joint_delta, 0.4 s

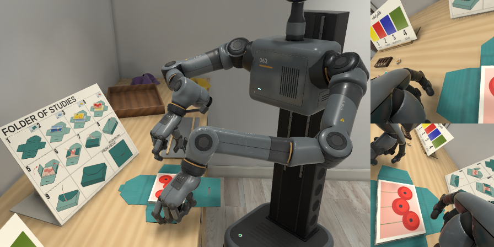R joints 51 56 -59 122 37 -80 73, 568 -100 74, -1 -1 -100, 100 3 -1, 35, tips 17 11 112, 27 81 113, 6 44 75, -12 33 68. L joints 50 29 -43 80 33 -77 45, 694 107 20, -12 1 -99, -99 1 12, 35, tips 17 -11 113, 27 -81 114, 6 -44 75, -12 -33 67. Torso joints 569. Base. Camera 1092 640 585, -58 -71 -40, -77 64 -3

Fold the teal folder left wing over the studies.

R460476462464434547508501t500500500i500500500m500500500r500500500 L496500483492499521508501t500500500i500500500m500500500r500500500 B500500500
